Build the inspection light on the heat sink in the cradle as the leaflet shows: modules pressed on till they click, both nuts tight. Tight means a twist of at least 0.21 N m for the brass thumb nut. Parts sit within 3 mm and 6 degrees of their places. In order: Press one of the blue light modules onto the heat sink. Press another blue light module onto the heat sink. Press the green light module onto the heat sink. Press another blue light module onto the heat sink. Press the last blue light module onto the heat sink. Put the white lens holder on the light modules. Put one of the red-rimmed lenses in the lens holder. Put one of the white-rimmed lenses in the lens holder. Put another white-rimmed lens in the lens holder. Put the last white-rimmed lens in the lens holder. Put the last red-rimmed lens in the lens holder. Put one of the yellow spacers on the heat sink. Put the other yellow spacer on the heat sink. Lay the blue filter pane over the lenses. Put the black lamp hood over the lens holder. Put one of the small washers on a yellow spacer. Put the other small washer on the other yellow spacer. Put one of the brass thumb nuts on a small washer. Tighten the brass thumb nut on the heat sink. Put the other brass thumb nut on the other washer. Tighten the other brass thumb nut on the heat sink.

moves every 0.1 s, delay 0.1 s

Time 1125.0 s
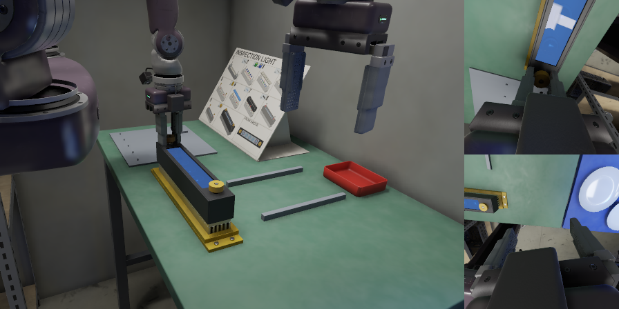C523 R529530356500600500571500429094e474431351 L465579452500600500413500451027e449453447

L499499500500557500500
L499499500500557500500
L499499500500557500500
L499499500500557500500e503500501
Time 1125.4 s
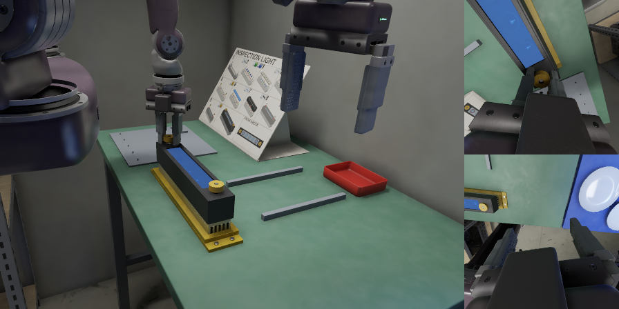C523 R529530356500600500571500429094e474431351 L465579452500600500405500530027e449453447

L499499500500553500500
L499499500500534500500
hold
hold
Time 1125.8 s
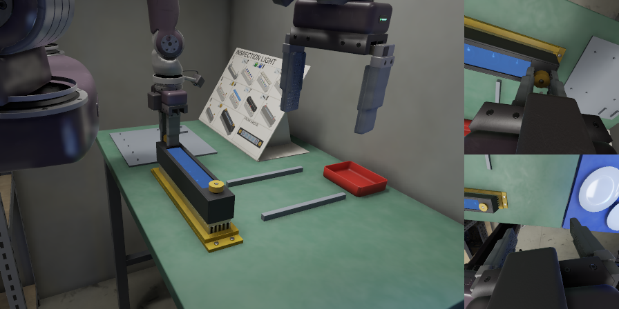C523 R529530356500600500571500429094e475430351 L465579452500600500447500585027e450453447

hold
L499499500500500500510
L499499500500500500507
hold
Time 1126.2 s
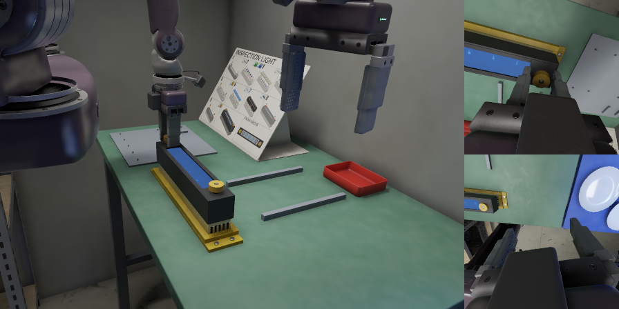C523 R529530356500600500571500429094e474430351 L465579452500600500448500585035e450453447

hold
L499499500500488500500
L499499500500466500500
L499499500500449500500
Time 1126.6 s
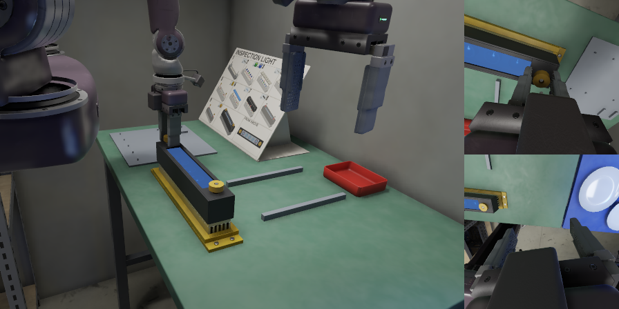C523 R529530356500600500571500429094e474430351 L465579452500600500438500578034e450453447

L499500500500444500500
L499500500500443500500
L499499500501443500500
L499499500501443500500
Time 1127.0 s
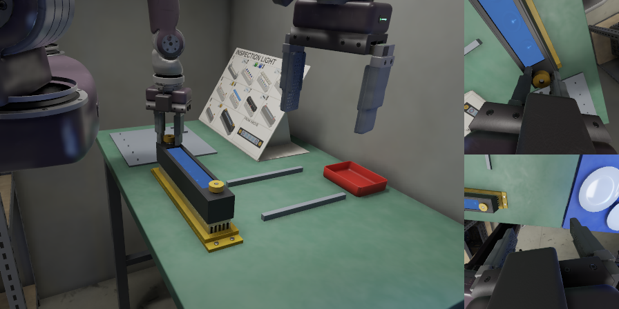C523 R529530356500600500571500429094e474430351 L465579452500600500400500509034e450453448

L498499500500443500500
L499499500500443500500
L499499500500443500500
L499500500500444500500
